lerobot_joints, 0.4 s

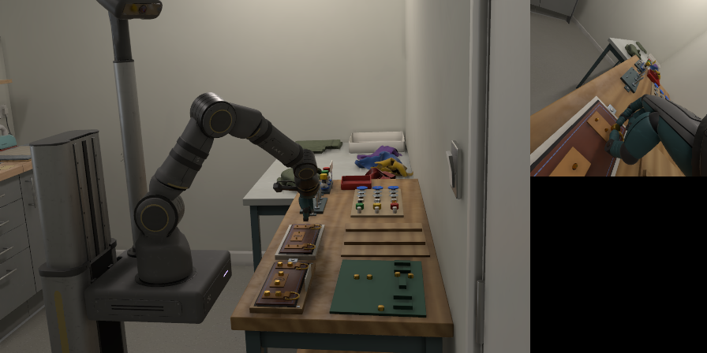R joints -7 27 35 106 29 32 -76, 364 345 38, 0 0 -100, 0 100 0, 3, tips 15 27 90, 15 49 91, 5 37 57. Torso joints 525. Base. Camera 585 -1309 546, -19 96 -22, 98 19 -6
{"j1.pos": -7.4, "j2.pos": 26.5, "j3.pos": 34.6, "j4.pos": 106.1, "j5.pos": 28.8, "j6.pos": 31.6, "j7.pos": -76.3, "grip.pos": 4, "thumb_x.pos": 14.9, "thumb_y.pos": 26.8, "thumb_z.pos": 90.4, "index_x.pos": 15.4, "index_y.pos": 48.6, "index_z.pos": 91.4, "middle_x.pos": 5.3, "middle_y.pos": 36.6, "middle_z.pos": 57.3, "t1.pos": 524.8, "forward.pos": 0.0, "left.pos": 0.0, "turn_left.pos": 0.0}

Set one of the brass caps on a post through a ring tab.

{"j1.pos": -7.8, "j2.pos": 27.4, "j3.pos": 34.8, "j4.pos": 106.5, "j5.pos": 29.0, "j6.pos": 30.3, "j7.pos": -76.6, "grip.pos": 0, "thumb_x.pos": 15.3, "thumb_y.pos": 29.3, "thumb_z.pos": 89.5, "index_x.pos": 16.2, "index_y.pos": 46.3, "index_z.pos": 90.7, "middle_x.pos": 5.3, "middle_y.pos": 36.6, "middle_z.pos": 57.7, "t1.pos": 524.8, "forward.pos": 0.0, "left.pos": 0.0, "turn_left.pos": 0.0}
